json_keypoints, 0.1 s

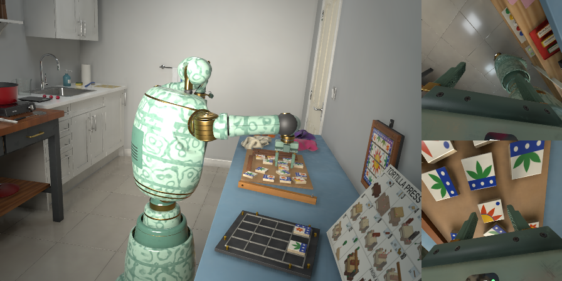R 570 -169 34, 0 0 -100, 80 -60 0, 66. L 320 340 166, 0 0 -100, 0 -100 0, 110. Base. Camera -489 -1419 569, 44 86 -26, 90 -44 7
{"right": {"points": [570.1, -168.5, 154.4, 536.0, -143.0, 34.3, 604.8, -194.3, 34.5]}, "left": {"points": [320.1, 339.6, 285.6, 320.3, 274.7, 165.6, 320.1, 404.7, 165.7]}, "base": [0.0, 0.0, 0.000]}

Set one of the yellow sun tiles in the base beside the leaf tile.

{"right": {"points": [570.5, -169.7, 146.8, 535.9, -143.2, 27.1, 604.7, -194.5, 26.6]}, "left": {"points": [319.9, 339.6, 285.7, 320.2, 274.7, 165.7, 320.0, 404.7, 165.8]}, "base": [0.0, 0.1, 0.000]}
